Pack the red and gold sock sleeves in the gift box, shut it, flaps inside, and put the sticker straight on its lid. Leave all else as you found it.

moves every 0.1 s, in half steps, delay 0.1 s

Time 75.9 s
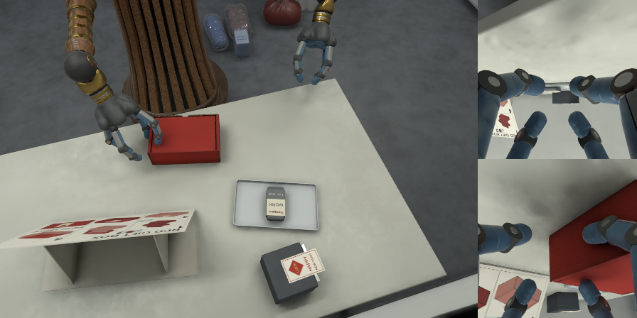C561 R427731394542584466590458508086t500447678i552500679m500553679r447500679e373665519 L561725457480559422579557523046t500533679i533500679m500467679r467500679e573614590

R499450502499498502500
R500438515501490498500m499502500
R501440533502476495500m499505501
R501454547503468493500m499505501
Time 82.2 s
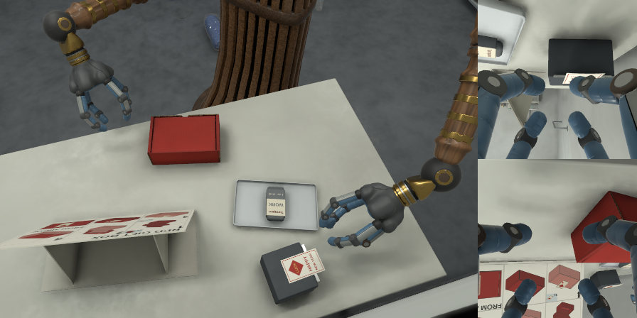C561 R407718411536580452582449475085t500447678i552500679m500552679r447500679e443667528 L563718318423558472563558448046t500533679i533500679m500467679r467500679e631606416

L499536449500502500500
L483534469500502500500
L480522485498500499500
L486510496
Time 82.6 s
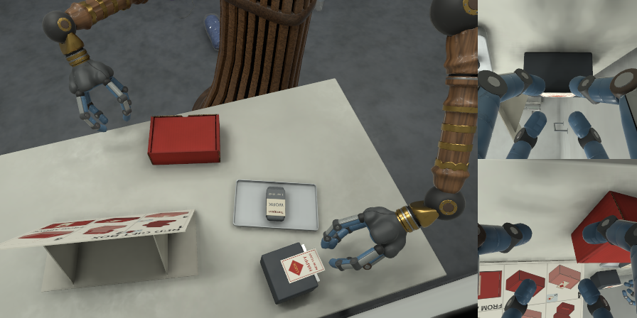C561 R406718410536580452582449475085t500447678i552500679m500552679r447500679e443667529 L563725308422557475560559446046t500533679i533500679m500467679r467500679e614615405

hold
hold
hold
hold
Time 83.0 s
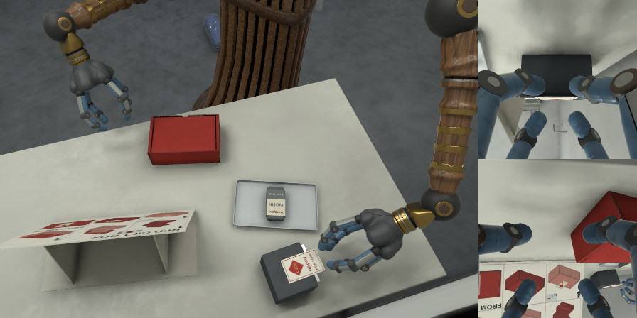C561 R407718411536580452582448475085t500447678i552500679m500552679r447500679e443667529 L562726307422557474561558446046t500533679i533500679m500467679r467500679e611617405

hold
L497496503
L497494501
L497494501
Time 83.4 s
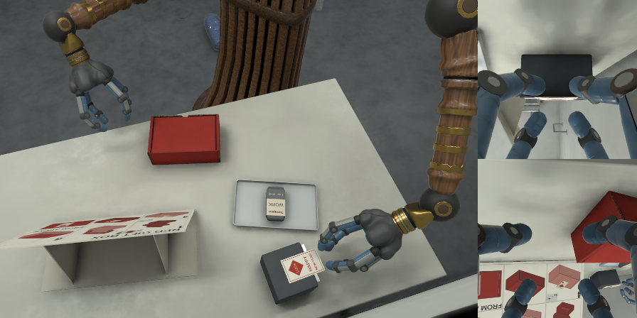C561 R407718411536580452582448475085t500447678i552500679m500552679r447500679e443667529 L561726307422557474561558446046t500533679i533500679m500467679r467500679e612617405

hold
hold
L498498504
L490500502
L480502500
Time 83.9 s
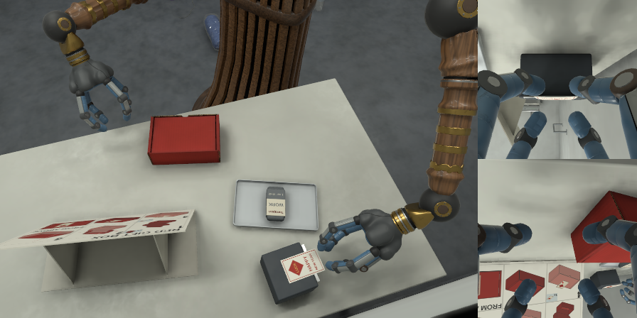C561 R407718411536580452582448475085t500447678i552500679m500552679r447500679e443667529 L561726307422557474561558446046t500533679i533500679m500467679r467500679e611617404

L471504496
L466504494
L468502494
L477500497
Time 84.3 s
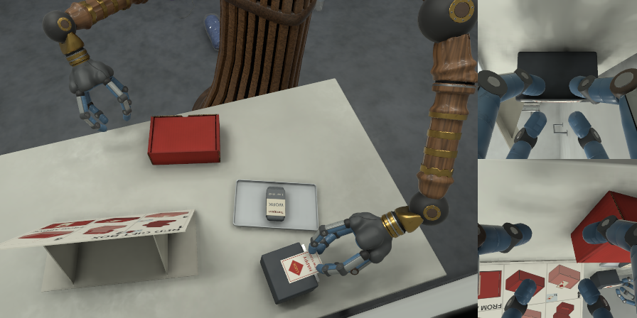C561 R407718411536580452582448475085t500447678i552500679m500552679r447500679e443667529 L555727305422557474561558446046t500533679i533500679m500467679r467500679e608618403

L489496500
hold
hold
hold
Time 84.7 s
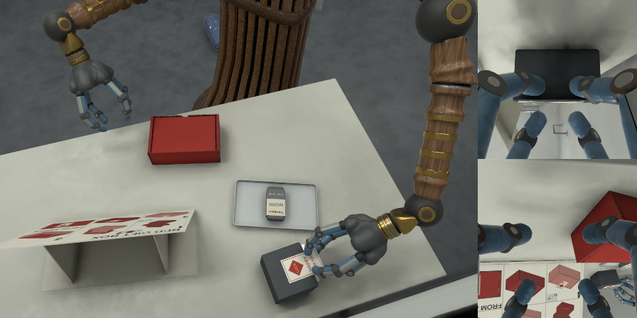C561 R407718411536580452582448475085t500447678i552500679m500552679r447500679e443667529 L553728304422557474561558446046t500533679i533500679m500467679r467500679e606618402

Lt500497500i497500500m500503500r503500500
Lt500495500i495500500m500505500r505500500
Lt500495500i495500500m500505500
Lt500495500i495500500m500506500r505500500
Lt500495500i495500500m500506500r505500500
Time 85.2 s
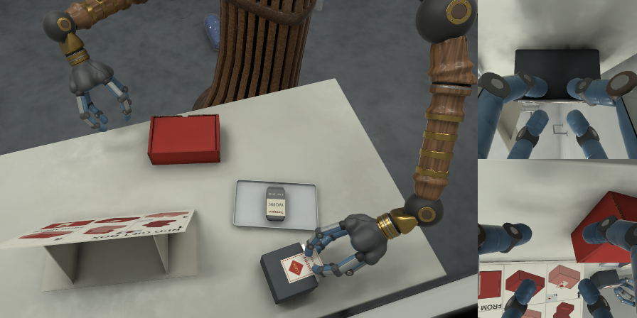C561 R407718411536580452582448475085t500447678i552500679m500552679r447500679e443667529 L552728304422557474561558446038t500528679i529500679m500471679r471500679e606618402

Lt500495500i494500500m500506500r505500500
Lt500495500i494500500m500506500r505500500
Lt500495500i494500500m500506500r505500500
Lt500495500i494500500m500506500r505500500
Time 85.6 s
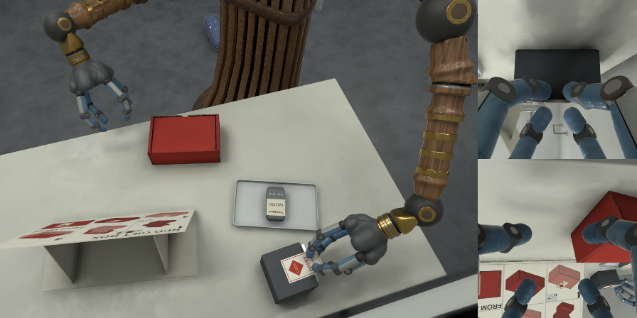C561 R407718411536580452582448475085t500447678i552500679m500552679r447500679e443667529 L553728304422557474561558446025t500522679i523500679m500478679r476500679e607618402

Lt500495500i494500500m500506500r506500500
Lt500495500i494500499m500507499r506500500
Lt500495500i493500499m500507499r506500500
Lt500495500i494500500m500502499r506500500
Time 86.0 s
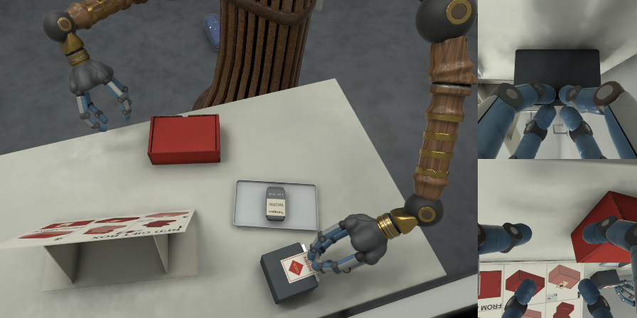C561 R407718411536580452582448475085t500447678i552500679m500552679r447500679e443667529 L552728304422557474561558446013t500516679i517500680m500484680r482500679e607618402

Lt500495500i495500500r506500499
Lt500494499i494500499r501500499
Lt500498499i496501498m501503499r505500498
Lt500496496i492501495m501508496r509501495
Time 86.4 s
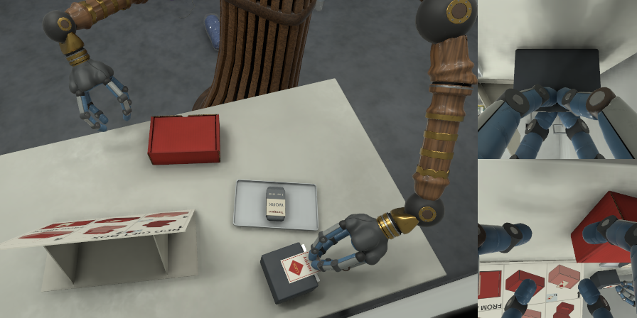C561 R407718411536580452582448475085t500447678i552500679m500552679r447500679e443667529 L553727304422557473561558446006t500511680i512499680m499486679r486499680e607618402

Lt500493495i487501492m501512494r513501493
Lt500492495m501512493r514501492
R505502498 L497490503m501511494r513501493
R511508494500496500500 L495482502
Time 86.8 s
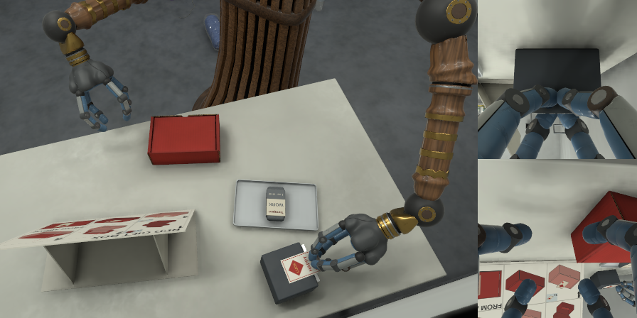C561 R407718411536580452582448475085t500447678i552500679m500552679r447500679e443667529 L552727304422557474561558446004t500511679i511500680m499487679r487499679e607618402

R519514487499490497500 L491474500
R526520481498484495500 L489470500
R531526474496478494500 L491466500501500498500t500493497i489500494m500508496r510500495
R536530472497472492500 L493462501502500496500t500492496i488500493m500509495r511500494
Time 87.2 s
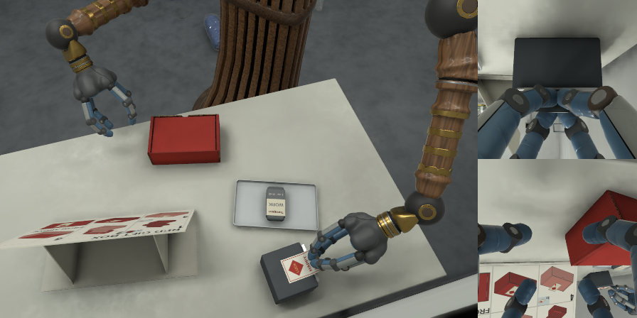C561 R410721408540579454582447480085t500447678i552500679m500552679r447500679e442666525 L551724304423557473561558446003t500511679i511500679m500488678r488500679e610615402

R538528473497472492500 L493464501501500494500t500493496i489500494r510500494
R533526475498476495500 L493466501501500492500t500494497i490500495m500508496r509500495
R529522480499484497500 L491464500504500491500i491500495m500507496r508501496
R521520487498490499500 L491464500505500489500i490500494m500508495r509501495
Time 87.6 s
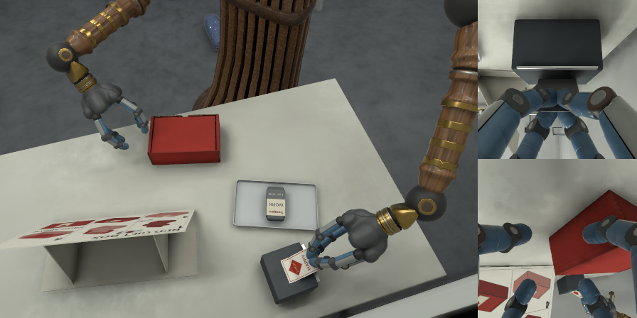C561 R419728402553576462582442498085t500447678i552500679m500552679r447500679e438664514 L549717303425561474564556447003t500511679i511500679m500488678r489500679e617606401

R511520496 L489462500504500486500t500493496i489500494m500509495r510500494
R502520501500500500500 L489456500505500485500i490500495m500508496r509500495
R499518502 L491440500506500481500i489501494m500509495r510501494e501412463
R497514501 L490424507509498480500t500493496i488501493m500510494r511501494e501396463
